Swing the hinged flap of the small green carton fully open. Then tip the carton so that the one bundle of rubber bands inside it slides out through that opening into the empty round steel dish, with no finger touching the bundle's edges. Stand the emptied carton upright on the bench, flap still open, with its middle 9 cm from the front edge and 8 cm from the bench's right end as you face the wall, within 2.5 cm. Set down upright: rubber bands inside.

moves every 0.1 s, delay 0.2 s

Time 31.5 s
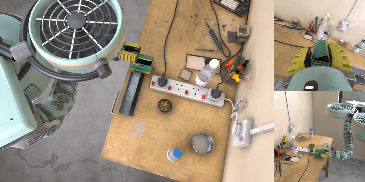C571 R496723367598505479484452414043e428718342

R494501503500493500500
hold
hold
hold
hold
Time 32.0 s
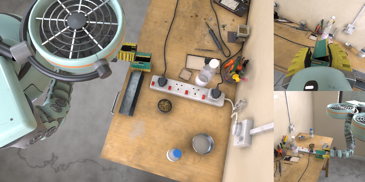C571 R494723369599505489492452413043e423721338

R501501497
R503501494499499500500
R504501493498499500500
R503501494496499501500
R502501498491499502500
R501500502487500502500
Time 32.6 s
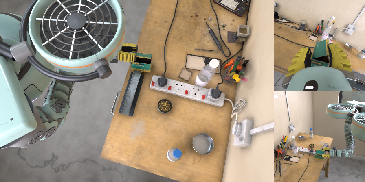C571 R495723367599504490493451413043e423722336

R500500504483500503500
R500499504480500503500
R501500504479500503500
R501500504479500503500
R501501504480500503500
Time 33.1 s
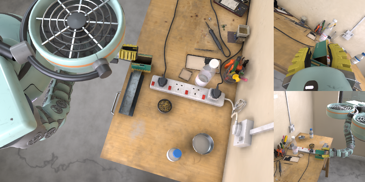C571 R496723368599506489497430429044e424720338

R500501504481500503500
R500501504482500503500
R500501504484500503500
R500502503486500503500
R501502503488501502500
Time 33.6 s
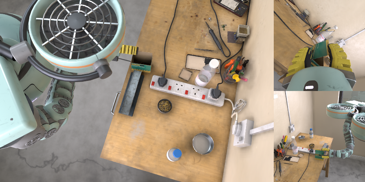C571 R496722370599506487500410456044e427717340

hold
R500501499497500501500
hold
hold
R500501500
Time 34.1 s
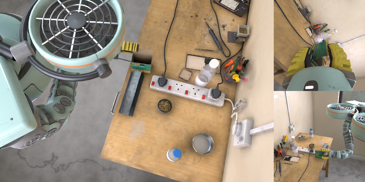C571 R496723371599507486502405468043e428716341

R500500500500500500527
R500499500
R500498500
hold
R500499500
hold
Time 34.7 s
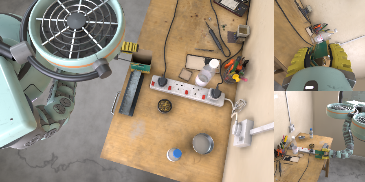C571 R496722371599507486503405468055e428715341

hold
hold
hold
hold
hold
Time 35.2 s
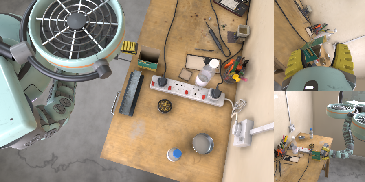C571 R496722371599507486502405468071e428715341

R500502500507501499500
R500504499515503498497
R500506498522505497500
R499507498525505497500
R499508498527506496496
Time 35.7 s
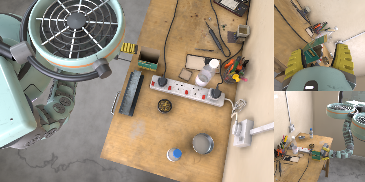C571 R496723371598508484499412452071e429716342

R499509498527506497496
R500508498527506497500
R500507498527505496500
R500507498527505496500
R500507498527506496497
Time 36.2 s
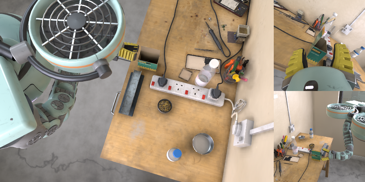C571 R496727370597511478488444418066e430716344

R499507498528506497500
R499507498527506497500
R500508497525505497500
R503507497522504497500
R509506496514503498500
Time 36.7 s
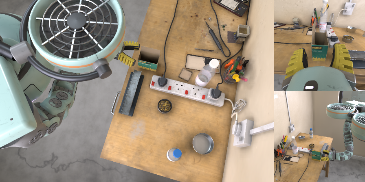C571 R496731369596516475477488404064e430716345

R515505495506501499497
R519503495501500500500
R517503496500500501480
R510502497
hold
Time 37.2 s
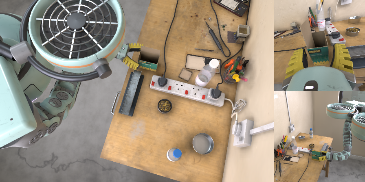C571 R503733367595518475474500403064e435717344

hold
hold
hold
hold
R500500500500500500495
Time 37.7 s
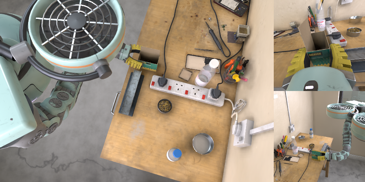C571 R504734366595518475474500403048e435717344

hold
hold
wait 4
R500487500
R500475500
R500471500500500499500
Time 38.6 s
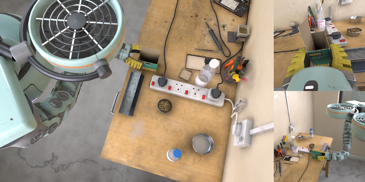C571 R504734366595518475474500403047e435717344

R500476500
R500485500
hold
hold
hold
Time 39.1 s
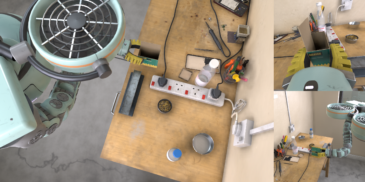C571 R503723366595518475474500403047e434714344

R507492492505501499500
R515485481511502498500
R525482467518504496500
R530484458523505494500
R533486452527507493500
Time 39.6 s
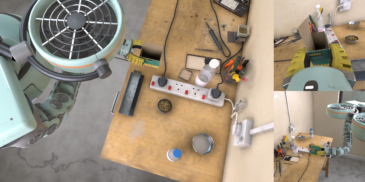C571 R507719362595519475472511404047e435715341

R534489450528507493500
R535493450528507493500
R535497451527506493500
R535500451527506493500
R535501451527507493500
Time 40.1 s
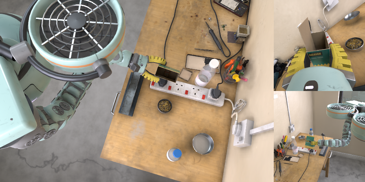C571 R525713338594521473466556424047e445718330

R536500451526507493500
R537502452525506493500
R536507452523506493500
R534515453522506494500
R531520454521505495500
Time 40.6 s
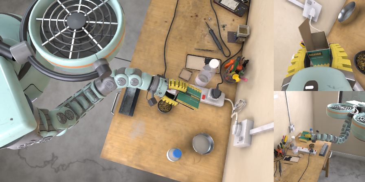C571 R544714313593522472468587462047e460718317

R528521456520504495500
R521518465515503496500
R514514475511503498500
R507508489
R502504497502500500500
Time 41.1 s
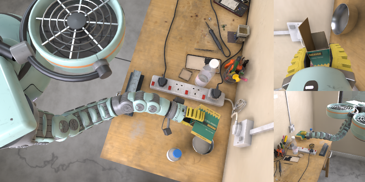C571 R558722292593524471474596494047e470721303

hold
hold
R500501500
hold
R500501500501500500500
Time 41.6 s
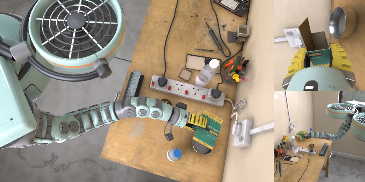C571 R559724290593524471474597498047e470721302

R500501498507502498500
R500502495514504496500
R499502493520505494500
R499503493523506492500
R499502492524506492500
R499500492523506492500
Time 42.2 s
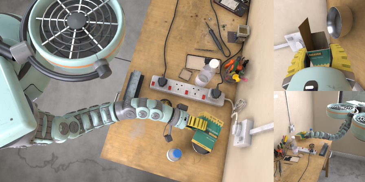C571 R558725288593525471480596519047e470721301

R499497492523506492500
R499496493522506493500
R498495493520505493500
R498495494518505494500
R498496493517505494500
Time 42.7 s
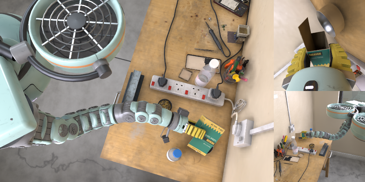C571 R558724285593525471496582557047e469721299

R499495494516504495500
R499495494514504495500
R499494495513503496500
R498494496512503496500
R498493496512503496500
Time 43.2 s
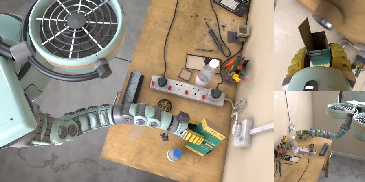C571 R557722281592524471508562578047e469720299

R498494496512503496500
R499494496512503496500
R499494496511503496500
R499495496510503497500e499491504
R499496498506502498500
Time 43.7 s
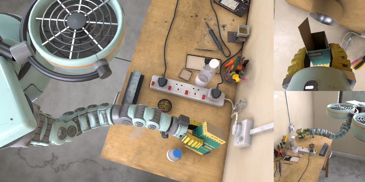C571 R556718279593524471516543589047e469718299

hold
R500500500500500500500
hold
hold
R501504503493498503500
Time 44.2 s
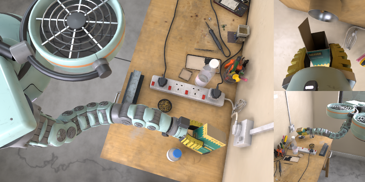C571 R556717279593524471519536591047e469716300

R502509506484496505500
R503514509476494508500
R503516511471492510500
R503512512468491511500
R503509511467491510500
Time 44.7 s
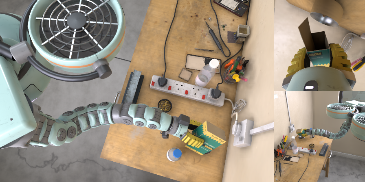C571 R557721281592525471510559580047e469719300

R503506511467492510500
R502505511467492511500
R502501511468492511500
R500496509468491511500
R492489506469493510500
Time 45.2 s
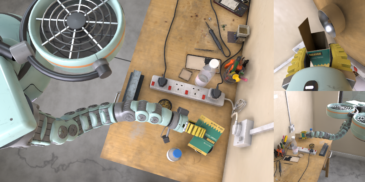C571 R558725287592525471486593535047e470720301

R482482502469495509500
R468474498471499509500
R457467493473502509500
R450465491475504509500
R449464491475504510500
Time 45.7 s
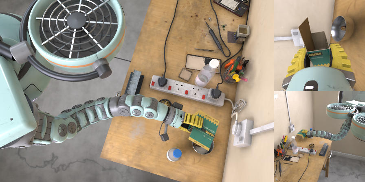C571 R549717288591524466469593482047e461718309

R449467491475505511500
R448471492474505512500
R445485493474505514500e468506507
R442501493473505515500e462516498
R442515494473505516500
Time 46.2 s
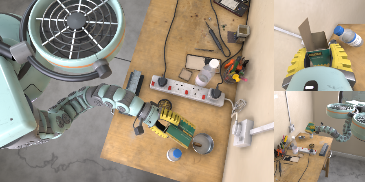C571 R523700284585521452452570447047e446715316

R442522494474505517500
R443525495475506518500
R445526495477506518500e463524471
R453532496481505516500e461518477
R464539497486504513500e461513483
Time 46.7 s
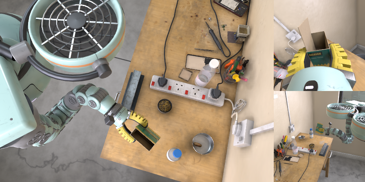C571 R494709281575519437434524429047e425729305

R478541499491503508500e468510488
R489539500496502504500e480508490
R497532500
R500525499
R500518500
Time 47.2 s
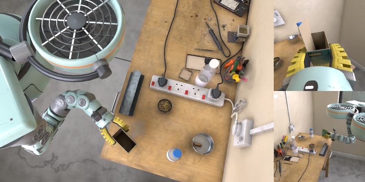C571 R481727279569517430429500430047e412734297

R500512500
R500507500
hold
hold
hold
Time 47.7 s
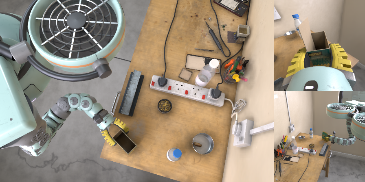C571 R481734279569517430429500430048e411736296

R500503500500500501522
hold
hold
hold
R500499500
hold
